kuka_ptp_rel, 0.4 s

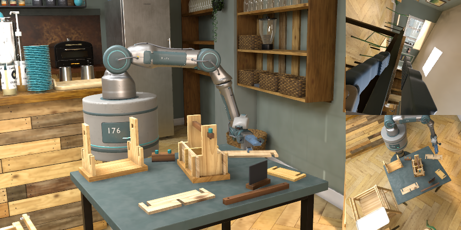R joints -94 87 76 89 -90 73, 240 578 18, 100 9 0, 0 0 100, 34. Torso joints 260. Base. Camera 1854 153 481, -98 5 -19, 6 100 -3

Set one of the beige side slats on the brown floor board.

PTP_REL {A1 0.45, A2 0.13, A3 -0.04, A4 -0.62, A5 0.06, A6 0.72}
